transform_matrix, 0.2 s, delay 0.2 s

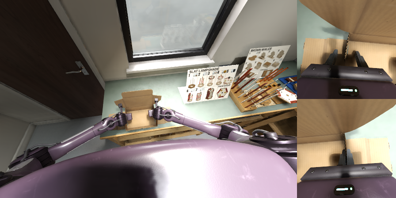R 454 -105 34, 46 0 -89, 0 -100 0, 2. L 451 126 33, 47 0 -88, 1 -100 0, 56. Base. Head -8 58. Camera 122 -9 789, 52 -7 -85, -14 -99 0
right matrix: 0.889 0.004 0.458 0.454 0.003 -1.000 0.004 -0.105 0.458 -0.002 -0.889 0.034; gripper: 0.002
left matrix: 0.880 0.007 0.475 0.451 0.007 -1.000 0.001 0.126 0.475 0.002 -0.880 0.033; gripper: 0.056
base: 0.000 0.000 0.000
head: -0.140 1.013

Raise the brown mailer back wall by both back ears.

right matrix: 0.892 0.004 0.453 0.454 0.003 -1.000 0.004 -0.105 0.453 -0.002 -0.892 0.031; gripper: 0.000
left matrix: 0.789 -0.001 0.614 0.407 0.001 -1.000 -0.003 0.133 0.614 0.003 -0.789 0.043
